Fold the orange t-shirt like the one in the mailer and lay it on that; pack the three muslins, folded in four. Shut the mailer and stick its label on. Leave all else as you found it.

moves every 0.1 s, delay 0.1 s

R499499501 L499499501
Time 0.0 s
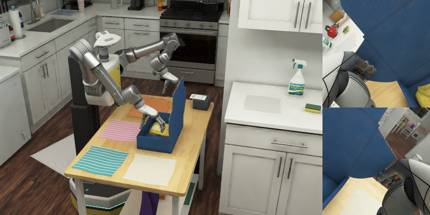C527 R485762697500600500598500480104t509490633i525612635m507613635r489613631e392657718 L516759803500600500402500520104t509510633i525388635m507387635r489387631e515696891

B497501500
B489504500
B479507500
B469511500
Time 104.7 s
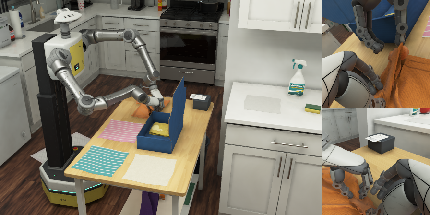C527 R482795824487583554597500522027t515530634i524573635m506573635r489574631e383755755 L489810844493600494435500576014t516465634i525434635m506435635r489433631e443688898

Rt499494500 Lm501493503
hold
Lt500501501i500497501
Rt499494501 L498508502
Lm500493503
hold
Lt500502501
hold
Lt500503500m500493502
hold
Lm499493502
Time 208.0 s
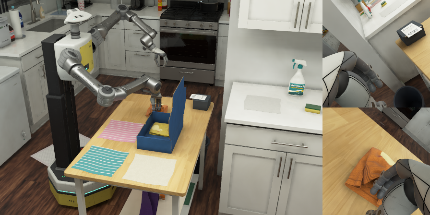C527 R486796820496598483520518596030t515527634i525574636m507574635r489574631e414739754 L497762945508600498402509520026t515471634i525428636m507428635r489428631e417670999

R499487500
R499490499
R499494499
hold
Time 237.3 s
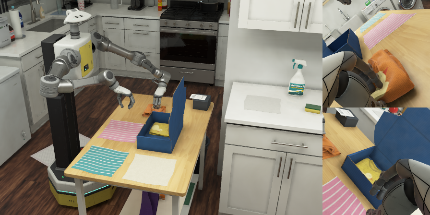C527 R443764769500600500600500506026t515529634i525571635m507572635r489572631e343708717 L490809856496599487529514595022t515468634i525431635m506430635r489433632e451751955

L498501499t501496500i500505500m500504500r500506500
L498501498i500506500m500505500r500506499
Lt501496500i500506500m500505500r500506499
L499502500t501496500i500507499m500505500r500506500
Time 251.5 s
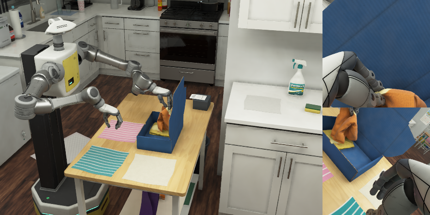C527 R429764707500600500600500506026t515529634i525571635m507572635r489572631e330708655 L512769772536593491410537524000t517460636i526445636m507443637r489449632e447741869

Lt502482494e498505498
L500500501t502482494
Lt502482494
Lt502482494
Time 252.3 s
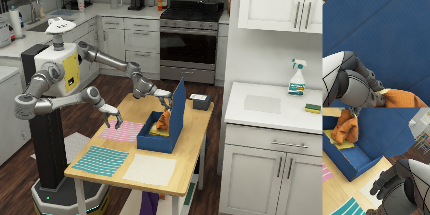C527 R429764707500600500600500506026t515529634i525571635m507572635r489572631e330708655 L513771772539592490412540524000t517460636i526445636m507443637r489449632e446742869

Lt502482494
Lt502482495
Lt502482495
Lt502482494
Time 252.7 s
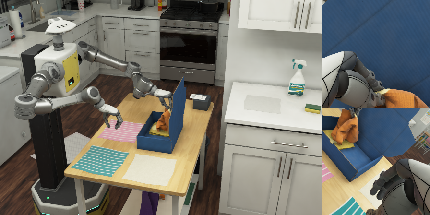C527 R429764707500600500600500506026t515529634i525571635m507572635r489572631e330708655 L513771772539592490412540524000t517460636i526445636m507442637r489449632e446742869

Lt502482494
L499497501t502482494
L499494501500500499500t502482494
L500490501499500498500t502482494
L501487501499500498500t502482494
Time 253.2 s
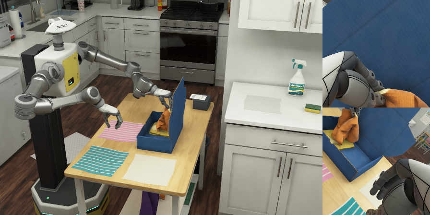C527 R429764707500600500600500506026t515529634i525571635m507572635r489572631e330708655 L514768771540591489412542523000t517460636i526445636m507443637r489449632e447741869

L501486501499500498500t502482494
L502486500500500498500t502482494
L503488500500500498500t502482494e503492497
L504490500499500498500t502482494
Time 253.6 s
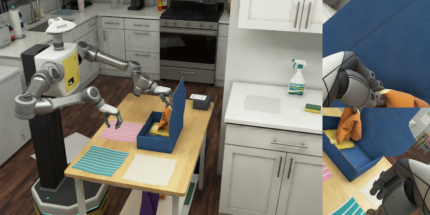C527 R429764707500600500600500506026t515529634i525571635m507572635r489572631e330708655 L515763771543590489413544523000t517460636i526445636m507443637r489449632e448739869

L505492500499500497500t502482494
L506493499499500496500t502482495
L508495499499500496500t502482495
L510496499499500496500t502482494
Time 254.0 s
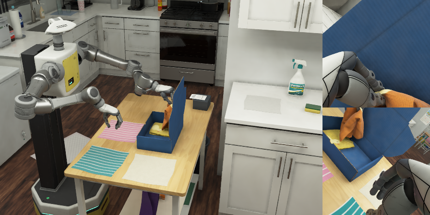C527 R429764707500600500600500506026t515529634i525571635m507572635r489572631e330708655 L519761770547587488416549523000t517460636i526444636m507442637r489449632e448738868

L509497499499500497500t502482494
L507498499499500498500t502482494
L504498500499500498500t502482494
Lt502482494
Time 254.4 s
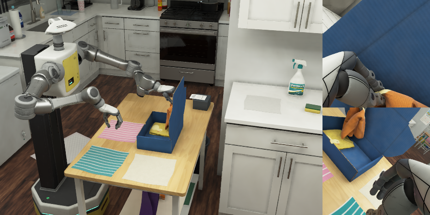C527 R429764707500600500600500506026t515529634i525571635m507572635r489572631e330708655 L522760769550586487417551522000t517460636i526445636m507443637r489449632e448738866

Lt502482494
Lt502482494
Lt502482494
Lt502482494
Lt502482494
Lt502482495
Lt502482495
Re503494499 Lt502482494
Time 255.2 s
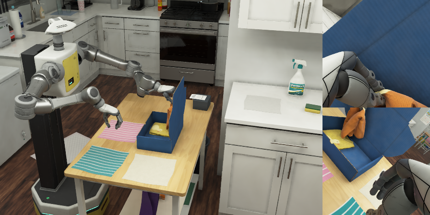C527 R429764707500600500600500506026t515529634i525571635m507572635r489572631e330708655 L522760769550586487417552522000t517460636i526444636m507443637r489449632e448738867

Re504481500 Lt502482494
Re505477501 Lt502482494
Re506478502 Lt502482494
Re505480502 L499499501t502482494
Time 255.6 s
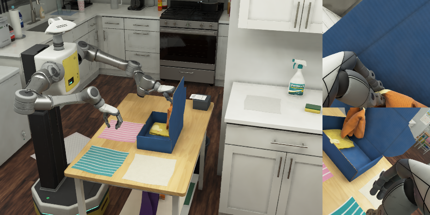C527 R429764707499600500600501506026t515529634i525571635m507572635r489572631e331699655 L522760770550586487417552522000t517460636i526445636m507443637r489449632e448739867

Re505481502 Lt502482494
Re505484502 Lt502482494
Re505485502 Lt502482494
Re505487502 Lt502482494
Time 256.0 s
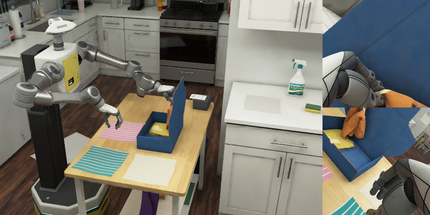C527 R429764707500600500600500506026t515529634i525571635m507572635r489572631e333691656 L522760769550586487417552522000t517460636i526445636m507443637r489449632e448739867

Re504489501 Lt502482494
R500498504500500499500 Lt502482495
R502498509500499498500e508499500 Lt502482495
R504497515500498496500e511503500 Lt502482494
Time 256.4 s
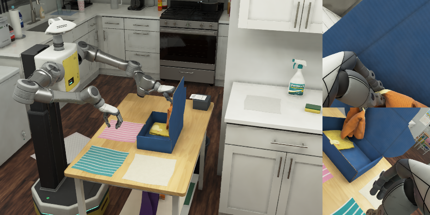C527 R430764708501600500600499506026t515529634i525571635m507572635r489572631e334688657 L522760769550586487417552522000t517460636i526444636m507443637r489449632e448738867

R507495522501497493500e513504500 Lt502482494
R507496525501497493500e517497501 Lt502482494
R507495524501498493500e522488504 Lt502482494
R506495523501498493500e521486504 Lt502482494
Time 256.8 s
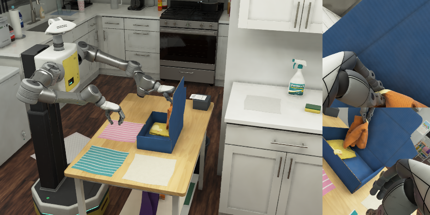C527 R434762717511599501599489510026t515529634i525571635m507572635r489572631e341686657 L522760769550586487417552522000t517460636i526444636m507443637r489449632e448739867

R506495525501497493500e522491504 Lt502482494
R507495527501496492500e525497505 Lt502482494
R509495529501496491500e527501504 Lt502482494
R509496529501497492500e527506503 Lt502482494
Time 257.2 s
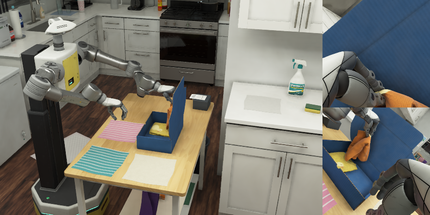C527 R438760728522597503596478514026t515529634i525571635m507572635r489572631e350684659 L522760769550586487417552522000t517460636i526445636m507443637r489449632e448738866

R507496525501497493500e523509504 Lt502482494
R505496519501498494500e517509503 Lt502482495
R503497512501499496500e511505501 Lt502482495
R501498507 Lt502482494
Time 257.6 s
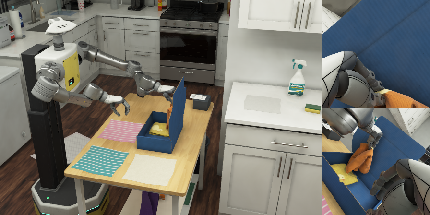C527 R441759736530595505594470516026t515529634i525571635m507572635r489572631e357686660 L522760769550586487417552522000t517460636i526444636m507443637r489449632e448738866

Lt502482494
Lt502482494
Lt502482494
Lt502482494
R502500501501500500500i500501500m500501500r500501500 Lt502482494
R509500501503501500500 Lt502482494
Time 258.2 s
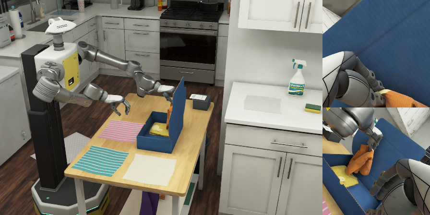C527 R441759737530595506594469516026t515529634i525571635m507572635r489573631e358687660 L522760769550586487417552522000t517460636i526445636m507443637r489449632e448738866

R517501502506503500500i500501500 Lt502482494
R524503503508505500500 Lt502482494
R528504504510506500500 Lt502482494
R530505505511507500500 Lt502482495
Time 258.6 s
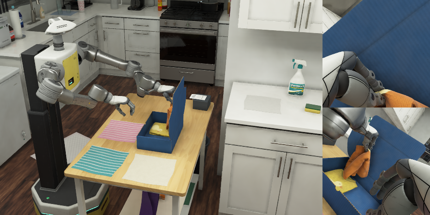C527 R453761738530594516595469505027t515529634i525572635m507573635r489573631e363690661 L522760769550586487417552522000t517460636i526445636m507443637r489449632e448738866

R530506505511507500500 Lt502482495
R530507505511507500500e522516507 Lt502482494
R529508506512507499500e520518506 Lt502482494
R528510507512507499500 Lt502482494
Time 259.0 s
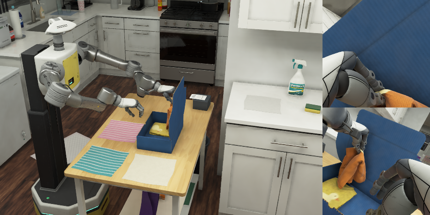C527 R464764740531591528595469492027t515529634i525572635m507573635r489573631e372696664 L522760769550586487417552522000t517460636i526444636m507443637r489449632e448738866

R528511507511507500500 Lt502482494
R527512507511507500500 Lt502482494
R525512508512507499500 Lt502482494
R524513508512507499500 Lt502482494
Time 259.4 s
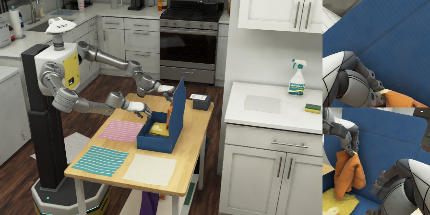C527 R478769744535584541593473476027t515529634i525572635m507573635r489573631e379707667 L522760769550586487417552522000t517460636i526445636m507443637r489449632e448738866

R523514508512508500500e516528511 Lt502482494
R522514509511508500500e516526512 Lt502482494
R521514510511507500500 Lt502482494
R520515510511507499500 Lt502482495
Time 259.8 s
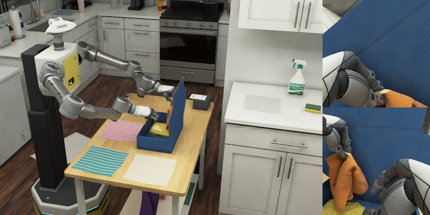C527 R486775747538578550591479464027t515529634i525572635m507573635r489573631e384718671 L522760769550586487417552522000t517460636i526445636m507443637r489449632e448739867

R519515510510506499500 Lt502482495
R519516511507505500500 Lt502482494
R518517512504503500500 Lt502482494
R517518513 Lt502482494
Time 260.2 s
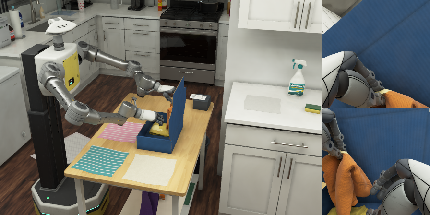C527 R495782752541572556588484456027t515529634i525572635m507573635r489573631e389730677 L522760769550586487417552522000t517460636i526444636m507443637r489449632e448739867

R516520513e515519519 Lt502482494
R516522514e515520521 Lt502482494
R514523514e513521521 Lt502482494
R512522514e511522521 Lt502482494
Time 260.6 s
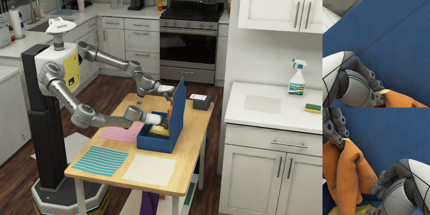C527 R503793758541572556588483456027t515529634i525572635m507573635r489573631e394738685 L522760769550586487417552522000t517460636i526445636m507443637r489449632e448739866

R510519512e509519519 Lt502482494
R507514510e507515516 Lt502482494
R504509506e504510511 Lt502482494
Lt502482495
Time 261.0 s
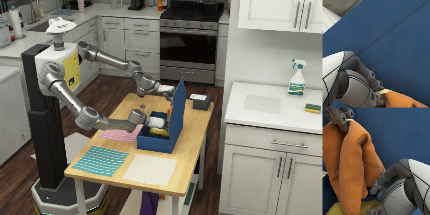C527 R506798761542572556588483456027t515529634i525572635m507573635r489573631e397744691 L522760769550586487417552522000t517460636i526445636m507443637r489449632e448738867

Lt502482495
Lt502482494
Lt502482494
Lt502482494
R499499503 Lt502482494
R500499505 Lt502482494
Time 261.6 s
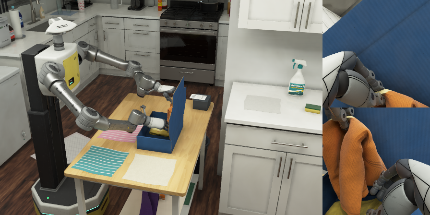C527 R506799761542572555588483456027t515529634i525572635m507573635r489573631e397744691 L522760769550586487417552522000t517460636i526444636m507443637r489449632e448738867

R501500508 Lt502482494
R502501511 Lt502482494
R502501514 Lt502482494
R503501515 Lt502482494
